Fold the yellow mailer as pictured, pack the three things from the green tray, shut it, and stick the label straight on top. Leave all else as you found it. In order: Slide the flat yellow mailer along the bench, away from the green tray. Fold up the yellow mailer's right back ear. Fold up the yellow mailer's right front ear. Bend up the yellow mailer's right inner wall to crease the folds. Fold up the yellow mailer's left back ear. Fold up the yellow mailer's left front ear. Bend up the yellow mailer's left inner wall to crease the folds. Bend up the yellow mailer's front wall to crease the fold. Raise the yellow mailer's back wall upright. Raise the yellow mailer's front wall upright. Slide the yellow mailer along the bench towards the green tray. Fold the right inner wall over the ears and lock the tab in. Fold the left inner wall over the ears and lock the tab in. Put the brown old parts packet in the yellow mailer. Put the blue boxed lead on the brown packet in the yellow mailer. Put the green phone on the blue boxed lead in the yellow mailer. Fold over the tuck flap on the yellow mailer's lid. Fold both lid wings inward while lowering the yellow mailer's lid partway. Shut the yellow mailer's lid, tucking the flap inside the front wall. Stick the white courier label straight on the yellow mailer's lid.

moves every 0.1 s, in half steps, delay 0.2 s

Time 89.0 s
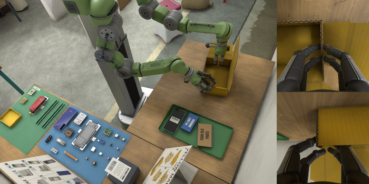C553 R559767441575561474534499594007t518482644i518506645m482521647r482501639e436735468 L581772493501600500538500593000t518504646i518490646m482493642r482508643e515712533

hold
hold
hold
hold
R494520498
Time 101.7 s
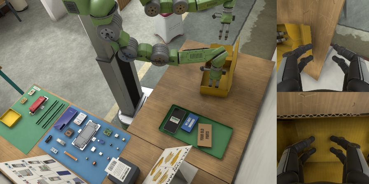C553 R567779454501600500533500594039t518472646i518527646m482528646r482472646e491711462 L596759536486591460530542585053t519535646i518466646m482464646r482535646e528704560

L504530496
Rm500501501 L502544494
L499544486500498500500
L496532474
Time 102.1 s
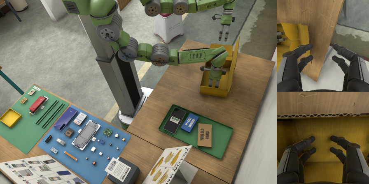C553 R567779454501600500533500594039t519472647i518527646m482528647r482473647e491711462 L596765535486591460530542585053t519535646i518466646m482464646r482535646e529706559

Ri500503502e496506500 L489510459e489518485
Ri500504502 L485488449500500500500
Rm500502501 L480470441498500502500i500495501m500496501
Rr500499501 L478464432i500490502m500491502
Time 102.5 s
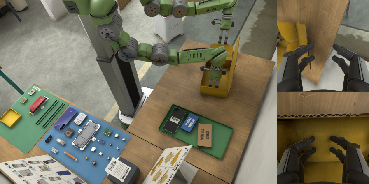C553 R567779454501600499533500594039t519472647i518527647m482527647r482472647e491711462 L595767530487591460530542586047t519535646i518472645m482471645r482535646e527709558

Rt500502499m500503501 L475466426504500502500i500486503m500487503
Ri500506501 L473474420508500501500i500484504m500485504
Ri500506501 L481466427510500497500i500490501m500494501
Rm500502501r500499501 L480468435512500497500i500494501m500501500
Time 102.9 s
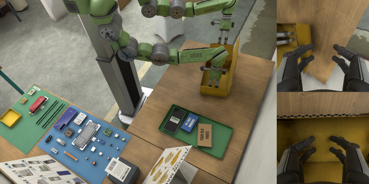C553 R567779454501600500533500594039t519472647i518527647m482528647r482473647e491711462 L590758515487591461530542586055t519535646i518463647m482463647r482535646e523707551

Rr500498501 L478474438514500497500i500497500
Rr500497501 L478484440516500495500i500499500m500503499
L482494445514500495500i500501500
Ri500505502m500501501 L481504447514500497500i500502500m500501500
